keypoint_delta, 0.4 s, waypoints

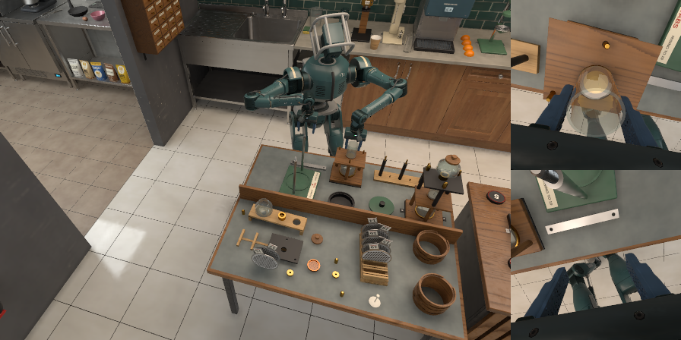R 231 1223 1459, 0 100 -1, -95 0 30, 74. L 476 1257 1336, 0 100 -1, -96 0 29, 57. Base. Camera 1480, -4 73 69, 100 5 0

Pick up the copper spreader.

L500501500485501505515500496 B500500500
